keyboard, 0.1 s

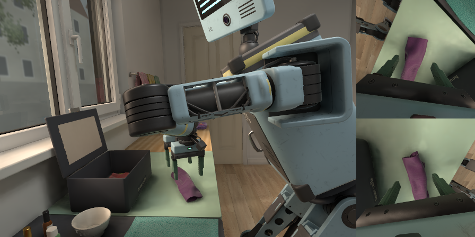R -11 308 870, 3 100 -9, 96 0 28, 84. L 21 307 738, -2 100 8, -96 1 -27, 84. Base. Camera 389, -1 14 99, 100 5 0

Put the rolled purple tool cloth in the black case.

R> f5 L> f5
